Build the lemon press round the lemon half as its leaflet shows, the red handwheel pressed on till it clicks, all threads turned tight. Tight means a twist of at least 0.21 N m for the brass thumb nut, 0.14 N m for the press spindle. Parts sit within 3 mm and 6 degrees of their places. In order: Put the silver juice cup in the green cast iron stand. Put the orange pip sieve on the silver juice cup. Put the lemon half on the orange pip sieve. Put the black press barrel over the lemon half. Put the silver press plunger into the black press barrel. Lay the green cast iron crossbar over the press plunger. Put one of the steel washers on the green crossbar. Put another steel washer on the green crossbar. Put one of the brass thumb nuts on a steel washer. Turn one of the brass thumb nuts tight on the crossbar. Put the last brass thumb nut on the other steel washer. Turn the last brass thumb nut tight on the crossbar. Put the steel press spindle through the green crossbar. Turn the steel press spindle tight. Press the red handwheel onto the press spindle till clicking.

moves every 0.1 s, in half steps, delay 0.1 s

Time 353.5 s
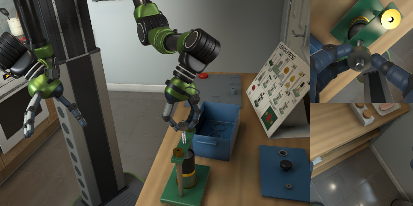C529 R429595404529571436432468434126t500425646i512574647m488574647e387589504 L511616427501600499404500473022t500520644i512480646m488480646e493566514

L501498503502456501500t500500499i500499500m500499500
L501498503502394501500t500502500i500498500m500498500
L501498503500370500500
L501498503497364501500
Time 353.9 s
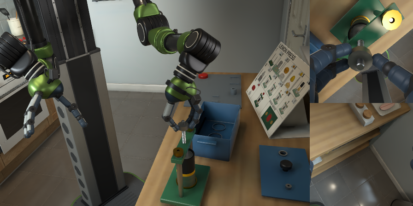C529 R429595404529571436432468434126t500425646i512574647m488574647e387589504 L511616427500600500412500452027t500523644i512479646m488478646e493566514

L501498503498364499500t500501501
L502498501498364499500t500497500i500503500m500502500
L500498500498380499500t500491497i500507498m500507498
L498498499497456501500t500482493i500514496m500514496
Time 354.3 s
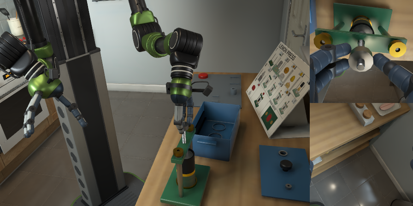C529 R429595404529571436432468434126t500425646i512574647m488574647e387589504 L511616427501600500476501403027t500523645i512479646m488478646e486574523

L496498503498544499500t500475488i500520492m500521492
L498498504498608499500m500521492
L497498505498632499500t500475489i500520492m500521492
L497498505499636502500t500476489
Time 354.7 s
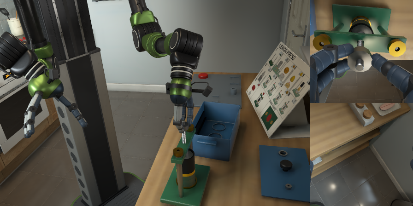C529 R429595404529571436432468434126t500425646i512574647m488574647e387589504 L511616427501600500455500411022t500520644i512482645m488480645e487574523

L497498505499636502500t500478491i500518494m500519494
L497498505501636503500t500482493i500515495m500516495
L497498505501622503500t500487496i500510497m500511497
L497498505501544503500t500495499i500504499m500504499
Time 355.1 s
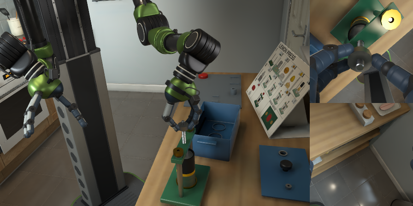C529 R429595404529571436432468434126t500425646i512574647m488574647e387589504 L511617427501600499404500473022t500520644i512482646m488480646e493566514

L500498504499456502500t500501500i500499500m500499500
L500498504499392502500i500499500m500499500
L500498504500370500500
L501498503500364500500
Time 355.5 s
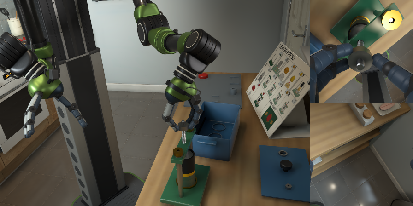C529 R429595404529571436432468434126t500425646i512574647m488574647e387589504 L511616427500600500417500444026t500523644i512480646m488478646e492568517

L500498500498362499500t500502501i500499500m500499500
L503498499496362500500i500497501
L503498499496378500500t500502501i500498501m500502501
L500498500496454500500t500491497i500507498m500507498
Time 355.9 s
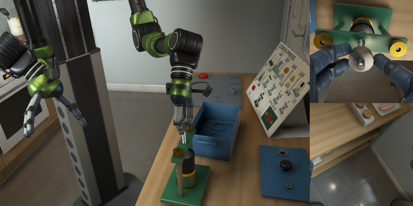C529 R429595404529571436432468434126t500425646i512574647m488574647e387589504 L511617427500600500476501403029t500524645i512478646m488478646e487574523

L497496501498542499500t500480492i500517494m500516495
L498498504498606499500t500472487i500523491m500522491
L498498504498630499500t500480491i500516494m500516494
L498496504497636501500t500482493i500515495m500515495
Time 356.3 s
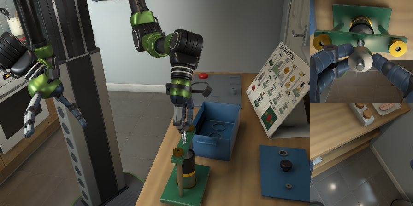C529 R429595404529571436432468434126t500425646i512574647m488574647e387589504 L511617427501600500455500411022t500520644i512482645m488481646e487574523

L498496504499638502500t500485495i500512496m500512496
L497496505499638502500t500495499i500504499m500504499
L497496505501628503500t500501500i500499500m500499500
L497496505501590503500t500501500i500499500m500498500
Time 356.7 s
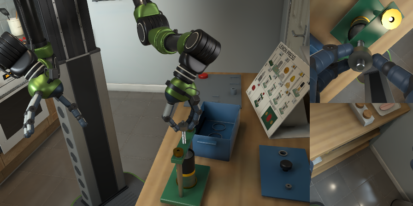C529 R429595404529571436432468434126t500425646i512574647m488574647e387589504 L511617427500600499404500474024t500521644i512481646m488480646e493566514

Lm500499500
hold
hold
hold
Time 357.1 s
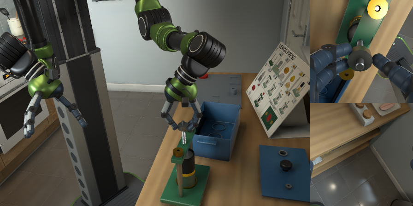C529 R429595404529571436432468434126t500425646i512574647m488574647e387589504 L511617427499600499400499503027t500523644i512479646m488478646e495559508

L499498502500454500500t500500499
L500498500500408500500i500502499m500501499
L501498503500376500500
L501496503498366499500m500502499
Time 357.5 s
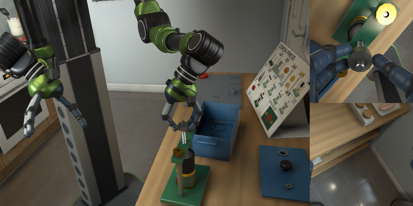C529 R429595404529571436432468434126t500425646i512574647m488574647e387589504 L511617427500600500404500471027t500523643i512479646m488478646e494563511

L501496503498364499500t500499500
L499498502498364499500t500503502i500499501m500499501
L500498500498364499500t500496500i500504500m500504500
L501498498496380498500t500487496i500510497m500510497
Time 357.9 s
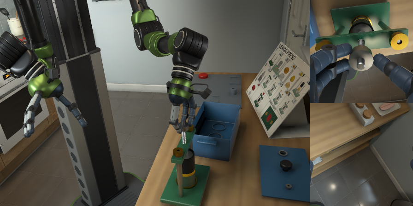C529 R429595404529571436432468434126t500425646i512574647m488574647e387589504 L511617427500600501466501406028t500524644i512480646m488479646e487574523

L500498500496456500500t500476490i500519493m500518493
L499498502496542500500t500476489i500521491m500520492
L498498504498606499500t500476489i500522491m500521492
L496496503498630499500
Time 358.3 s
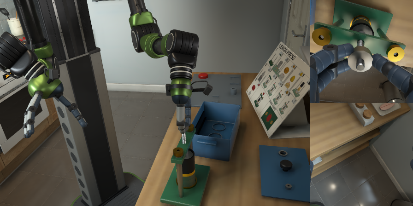C529 R429595404529571436432468434126t500425646i512574647m488574647e387589504 L511617427500600500472500404022t500520643i512482645m488481645e485575525

L496496503499634502500i500521492
L496496503499636502500t500478491i500519493m500519494
L497496505499636502500t500481493i500517494m500516495
L497496505499620502500t500486495i500512496m500512496
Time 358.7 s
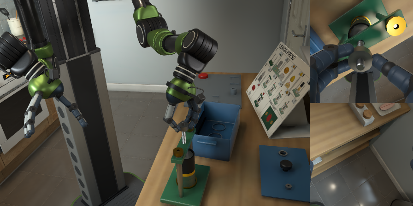C529 R429595404529571436432468434126t500425646i512574647m488574647e387589504 L511617427501600500411500455022t500520643i512482646m488481646e492568517

L498496504499542502500t500495499i500504499m500504499
L498496504499456502500t500501500i500499500m500499500
L499498502500392500500
L501498503500370500500
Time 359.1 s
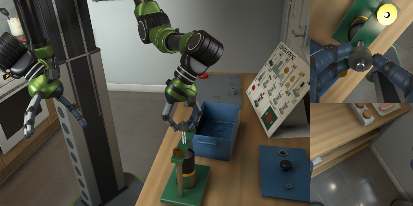C529 R429595404529571436432468434126t500425646i512574647m488574647e387589504 L511617427500600499405500470025t500522644i512480646m488479646e494563512

L501498503499364502500
L502498501497364501500t500501502i500497501m500498501
L501498498498364499500t500500501i500501500m500501500
L501498498496380498500t500494499i500505499m500505499
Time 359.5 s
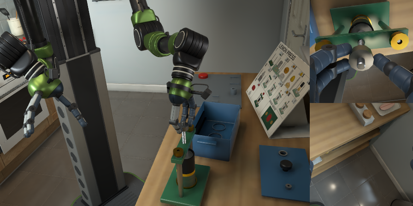C529 R429595404529571436432468434126t500425646i512574647m488574647e387589504 L511617427500600501466501406028t500524645i512479647m488478646e487574523

L500498500496456498500t500484494i500514496m500514496
L499498502496544498500t500475489i500521492m500521492
L498498504498606499500t500476489i500521492m500521492
L498498504498630499500t500481492i500517494m500517494
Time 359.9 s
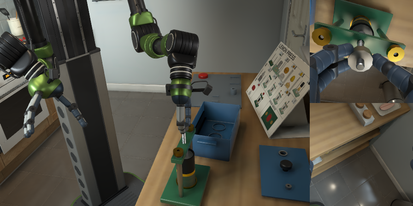C529 R429595404529571436432468434126t500425646i512574647m488574647e387589504 L511617427501600500463500407022t500521644i512482646m488481646e487574524

L498498504500634500500t500486495i500513496m500513496
L498498504499636502500i500512496m500512496
L497498505499636502500t500488496i500511497m500511497
L497496505499620502500t500492498i500508498m500508498
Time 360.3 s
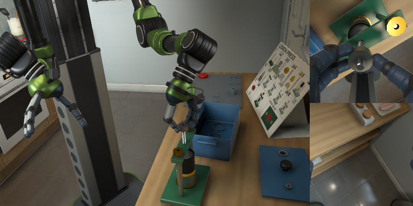C529 R429595404529571436432468434126t500425646i512574647m488574647e387589504 L511617427501600499411500455022t500521644i512482646m488481646e491568517

L498496504499544502500t500497499i500503499m500503499
L499498502501456503500t500501500i500499500m500499500
L499498502500392500500t500502500i500498500m500498500
L501498503500370500500
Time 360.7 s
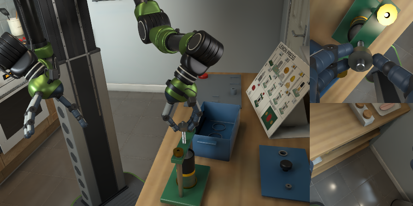C529 R429595404529571436432468434126t500425646i512574647m488574647e387589504 L511617427500600499405500470026t500522644i512481646m488479646e494563511

L499498502500364500500
L502498501497364501500t500498500i500501500m500502500
L500498500498364499500t500498499
L503498499496380498500t500502501i500501500m500502500
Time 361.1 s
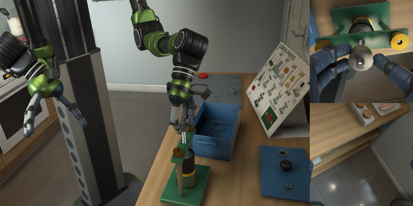C529 R429595404529571436432468434126t500425646i512574647m488574647e387589504 L511617427500600501456500410027t500523645i512479647m488479646e488573521

L500498500496456498500t500492498i500508498m500507498
L499498502496544498500t500481493i500516494m500516494
L496498503498606499500t500473488i500523491m500523491
L497498501500630500500t500478490i500519492m500518493
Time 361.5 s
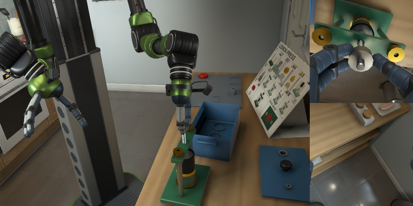C529 R429595404529571436432468434126t500425646i512574647m488574647e387589504 L511617427501600500463500407022t500521644i512482646m488481646e487574524

L496496503499636502500t500483494i500514495m500514495
L498496504499636502500t500488496i500510497m500510497
L497496505499636502500t500496499i500504499m500504499
L497496505499628502500t500501500i500499500m500499500
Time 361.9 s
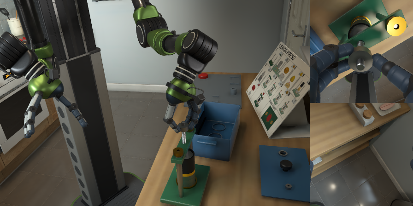C529 R429595404529571436432468434126t500425646i512574647m488574647e387589504 L511617427501600500411500455023t500521644i512482646m488481646e492568517

L495496504499590502500t500502500i500498500m500498500
hold
hold
Lt500499499
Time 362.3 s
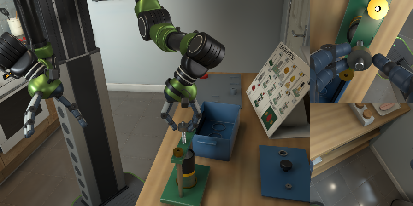C529 R429595404529571436432468434126t500425646i512574647m488574647e387589504 L510617427499600499400500503028t500523644i512478647m488478647e495559508

Lt500498500
L499498502500492500500i500502499m500501499
L501498503500454500500t500499500
L502500501500412500500i500503499
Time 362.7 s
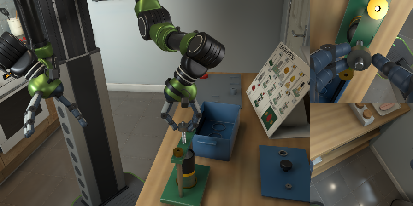C529 R429595404529571436432468434126t500425646i512574647m488574647e387589504 L510617427500600499400500500027t500522644i512478647m488478646e495559508

L501500503500382500500m500502499
L501498503499370502500i500502499
L501498503497366501500
L501498503498366499500t500502501i500501500m500499501
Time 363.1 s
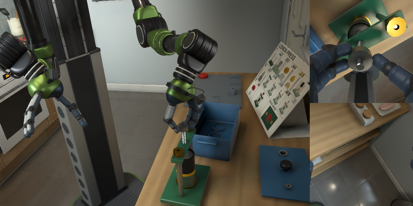C529 R429595404529571436432468434126t500425646i512574647m488574647e387589504 L511617427500600500423500436026t500522644i512480646m488478646e492568517

L502498501498366499500t500498500i500502500m500501500
L500498500498382499500t500492498i500506499m500506499
L500498500496458498500t500482493i500513496m500513496
L499498502498544499500t500474488i500520492m500520492
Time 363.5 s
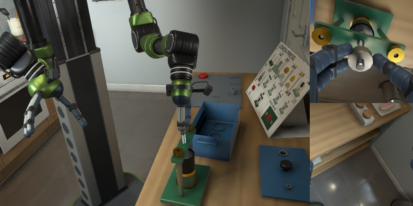C529 R429595404529571436432468434126t500425646i512574647m488574647e387589504 L511617427500600500488500401024t500521644i512480646m488479646e485575525

L498498504498604499500i500521492
L498498504498628499500t500478490i500519493m500518494
L497498505497634501500t500475489i500521492m500520493
L497498505499634502500t500477490i500519493m500518494
